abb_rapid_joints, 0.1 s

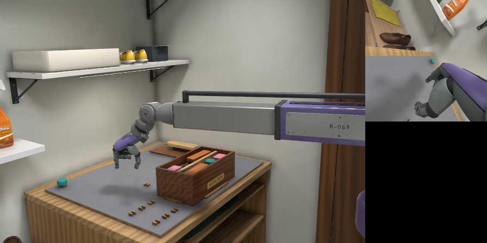R joints -21 89 296 4 -51 -28, 876 334 118, 15 -17 -97, 73 68 -1, 32, tips 15 12 122, 15 83 123, 6 36 87, -9 31 78, -18 32 70. Torso joints 694. Base. Camera -134 923 535, 74 -63 -22, -65 -76 -3
MoveAbsJ [-21.1,88.9,296.4,4.5,-50.5,-28.1], vmax, fine, tool0;
g_MoveTo 32.2;
Set_thumb [14.7,12.5,122.1];
Set_index [14.9,83.3,122.9];
Set_middle [6.4,36.0,86.5];
Set_ring [-8.7,31.2,78.2];
Set_little [-18.4,32.3,70.3];
Set_torso [693.8];
Set_base [0.0,0.0,0.0];

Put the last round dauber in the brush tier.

MoveAbsJ [-22.4,87.7,313.8,-1.1,-49.1,-17.4], vmax, fine, tool0;
g_MoveTo 32.7;
Set_thumb [14.8,12.4,122.1];
Set_index [14.6,84.1,123.0];
Set_middle [6.1,35.8,86.8];
Set_ring [-8.4,31.4,78.1];
Set_little [-17.8,32.1,70.0];
Set_base [0.2,0.0,0.0];
